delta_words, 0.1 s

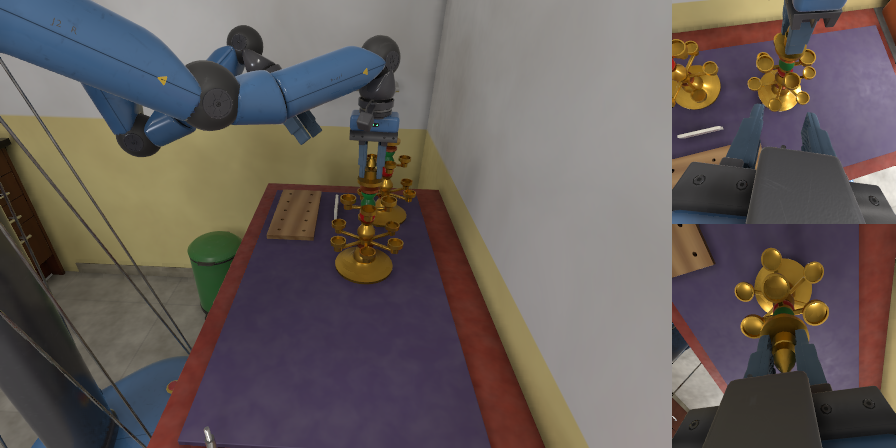R 82 325 728, 0 100 0, 99 0 -12, 26. L -55 267 792, 60 75 -28, -43 0 -91, 44. Base. Camera 596, 1 54 84, 100 -2 0

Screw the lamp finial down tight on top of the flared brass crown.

R left 1 cw 27 close 26 L left 1 B500500500
